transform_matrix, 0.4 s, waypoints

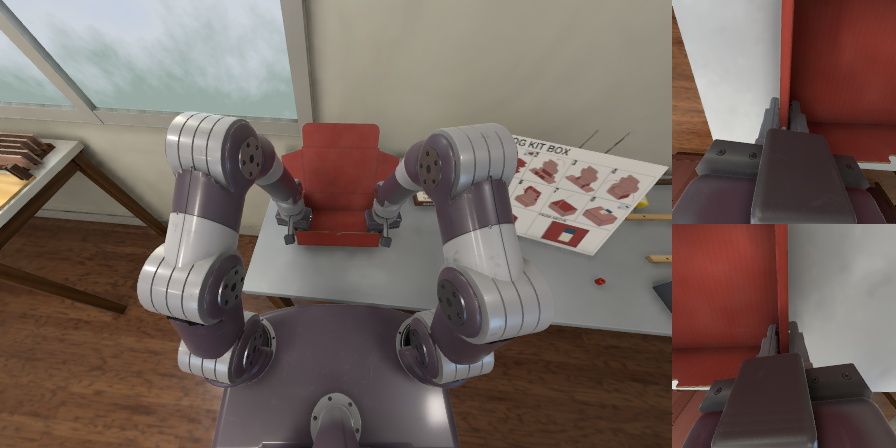R 398 -135 58, 9 -1 -100, 13 -99 2, 16. L 406 121 59, 9 0 -100, -18 -98 -2, 16. Base. Head 0 57. Camera 8 0 714, 55 0 -84, 0 -100 0
right matrix: 0.988 0.130 0.086 0.398 0.132 -0.991 -0.011 -0.135 0.084 0.022 -0.996 0.058; gripper: 0.016
left matrix: 0.979 -0.183 0.088 0.406 -0.184 -0.983 0.004 0.121 0.086 -0.021 -0.996 0.059; gripper: 0.016
base: 0.000 0.000 0.000
head: 0.001 0.995

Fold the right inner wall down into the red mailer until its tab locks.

right matrix: 0.999 -0.020 0.039 0.387 -0.020 -1.000 -0.005 -0.135 0.039 0.004 -0.999 0.032; gripper: 0.000
left matrix: 0.999 -0.033 0.036 0.393 -0.034 -0.999 0.006 0.122 0.036 -0.007 -0.999 0.033; gripper: 0.000
base: 0.000 0.000 -0.001
